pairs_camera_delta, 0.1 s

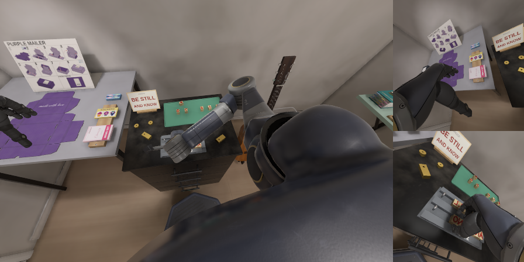R -91 74 641, -1 54 84, -14 -83 54, 17, tips 15 24 125, 15 70 126, 6 43 72, -10 42 63, -21 39 58. L -470 -11 365, 0 54 84, 51 72 -47, 96, tips 15 12 123, 21 -106 124, 4 -106 125, -13 -107 122, -28 -104 102. Base. Head -31 57. Camera 1443, 0 -54 -84

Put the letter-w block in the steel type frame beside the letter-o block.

R: position x=+0 y=-25 z=-11 rotation rx=+0.5 ry=+1.5 rz=+3.2 grip=+1 thumb thumb_x=+0 thumb_y=+0 thumb_z=+0 index index_x=+0 index_y=+0 index_z=+0 middle middle_x=+0 middle_y=+0 middle_z=+2 ring ring_x=+0 ring_y=+0 ring_z=+1 little little_x=+0 little_y=+0 little_z=+0 | L: position x=+0 y=+0 z=+0 rotation rx=-0.1 ry=-0.1 rz=+0.0 | base forward=+0 left=+0 turn_left=+0.0
